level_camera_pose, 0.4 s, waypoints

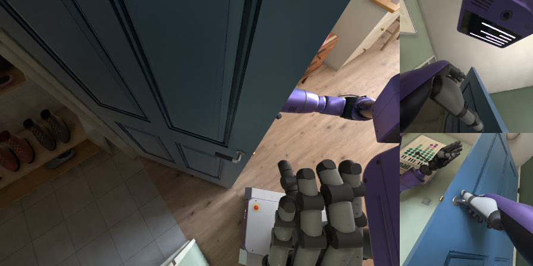R 97 923 366, -55 43 -71, -41 -89 -22, 0, tips 113 168 140, 40 140 183, 8 148 194, -23 137 185, -56 120 159. L 175 366 80, -8 -28 96, 0 96 28, 168, tips 26 19 216, 37 -183 218, 7 -183 219, -22 -184 213, -49 -181 180. Camera 1867, -5 91 41, 100 5 0
R524731341445543429459411478000t500500500i500500500m500500500r500500500l500500500 L544592270492472596500596528168t500500500i500500500m500500500r500500500l500500500

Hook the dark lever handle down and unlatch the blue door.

R529731361454537419462410480000m500499501l500501499
